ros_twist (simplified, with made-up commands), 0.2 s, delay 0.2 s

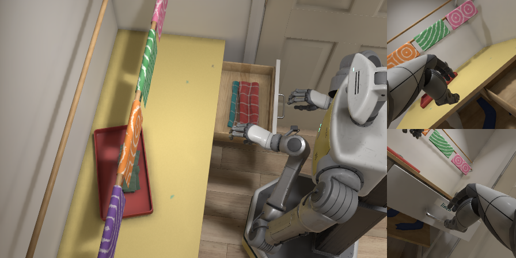R 198 -361 710, 73 -3 -69, 68 -3 73, 31, tips 15 27 134, 25 74 136, 7 74 135, -11 75 132. L 385 -49 891, 55 -8 -83, -82 11 -56, 46, tips 13 -19 134, 25 -81 135, 6 -82 135, -11 -82 131. Base. Camera 348 768 2441, 12 -46 -88, -97 -26 0

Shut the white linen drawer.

right_twist: {linear: {x: 0.005, y: 0.001, z: -0.008}, angular: {x: 0.01, y: -0.02, z: -0.01}}
right_gripper: {position: 0.032}
right_thumb: {thumb_x: 0.000, thumb_y: 0.000, thumb_z: 0.000}
right_index: {index_x: 0.000, index_y: 0.000, index_z: 0.000}
right_middle: {middle_x: 0.000, middle_y: 0.000, middle_z: 0.000}
right_ring: {ring_x: 0.000, ring_y: 0.000, ring_z: 0.000}
left_twist: {linear: {x: 0.002, y: 0.017, z: 0.003}, angular: {x: 0.01, y: -0.03, z: 0.02}}
left_gripper: {position: 0.046}
left_thumb: {thumb_x: 0.000, thumb_y: 0.000, thumb_z: 0.000}
left_index: {index_x: 0.000, index_y: 0.000, index_z: 0.000}
left_middle: {middle_x: 0.000, middle_y: 0.000, middle_z: 0.000}
left_ring: {ring_x: 0.000, ring_y: 0.000, ring_z: 0.000}
cmd_vel: {linear: {x: 0.000, y: 0.000}, angular: {z: 0.00}}
